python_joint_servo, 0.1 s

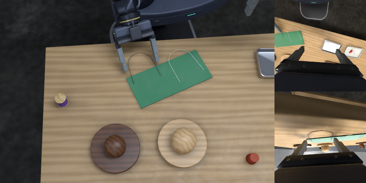R joints 5 2 7 148 -155 25 138, 405 -202 875, 79 7 -61, -10 99 -1, 93. L joints -31 16 -5 77 -17 96 25, 424 135 1076, 0 0 -100, 0 100 0, 110. Torso joints 396. Camera 835 -328 1716, -37 10 -92, 23 97 1
right.servo_j([0.086, 0.040, 0.125, 2.581, -2.707, 0.429, 2.416])
right.gripper.move(0.093)
left.servo_j([-0.537, 0.287, -0.092, 1.336, -0.291, 1.672, 0.440])
left.gripper.move(0.110)
torso.move(0.396)

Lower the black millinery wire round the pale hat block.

right.servo_j([0.091, 0.075, 0.127, 2.596, -2.797, 0.498, 2.503])
